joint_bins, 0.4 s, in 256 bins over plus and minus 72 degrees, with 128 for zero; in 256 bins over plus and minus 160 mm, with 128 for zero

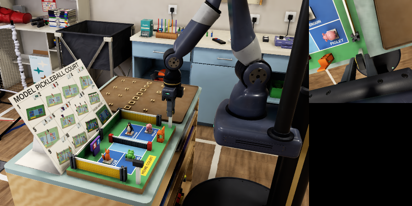R joints -18 27 118 0 35 21, 353 96 98, 0 -1 -100, -3 -100 1, 23. Torso joints 441. Base. Camera 120 1118 656, 25 -86 -44, -96 -29 1

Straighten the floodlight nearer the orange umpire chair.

128 124 127 128 132 128 74 128 128 128 128
